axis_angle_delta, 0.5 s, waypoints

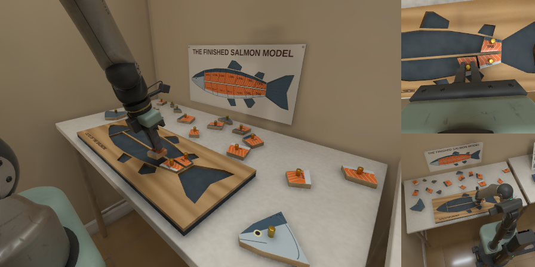R 386 164 899, 28 0 -96, 0 -100 0, 11. Base. Camera 108 -300 1172, 64 64 -42, 70 -71 -2

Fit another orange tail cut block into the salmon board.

position: 0.1 0.0 -0.7; gripper: 0.0
